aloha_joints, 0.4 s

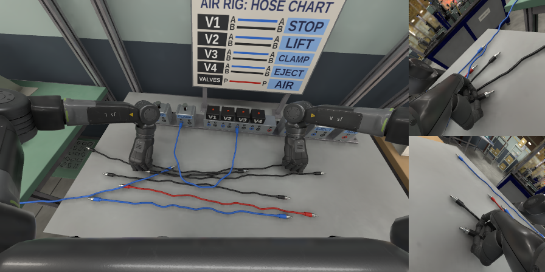R joints 86 53 -115 92 -74 92 31, 333 -341 855, 0 0 -100, -100 -9 0, 0, tips 18 37 105, 21 54 107, 7 43 72, -10 40 64, -21 39 57. L joints 86 38 -115 96 -73 92 37, 335 237 859, -1 0 -100, 95 -30 -1, 0, tips 18 -37 106, 19 -54 108, 6 -44 73, -10 -40 65, -21 -39 59. Torso joints 345. Base. Head 0 54. Camera 70 -1 1426, 58 0 -82, 0 -100 0
[1.498, 0.671, -2.008, 1.671, -1.276, 1.601, 0.646, 0.00, 0.018, -0.037, 0.106, 0.019, -0.054, 0.108, 0.006, -0.044, 0.073, -0.010, -0.040, 0.065, -0.021, -0.039, 0.059, 1.495, 0.926, -2.012, 1.611, -1.292, 1.607, 0.544, 0.00, 0.018, 0.037, 0.105, 0.021, 0.054, 0.107, 0.007, 0.043, 0.072, -0.010, 0.040, 0.064, -0.021, 0.039, 0.057, 0.345, 0.000, 0.000, 0.000, -0.001, 0.944]

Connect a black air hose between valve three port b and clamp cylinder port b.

[1.526, 0.684, -1.996, 1.697, -1.259, 1.623, 0.659, 0.00, 0.021, -0.059, 0.090, 0.024, -0.033, 0.091, 0.006, -0.044, 0.069, -0.010, -0.040, 0.061, -0.020, -0.040, 0.055, 1.526, 0.944, -2.002, 1.641, -1.280, 1.637, 0.558, 0.00, 0.020, 0.052, 0.097, 0.022, 0.039, 0.098, 0.007, 0.044, 0.067, -0.010, 0.040, 0.060, -0.020, 0.040, 0.055, 0.345, 0.000, 0.000, 0.000, -0.003, 0.943]
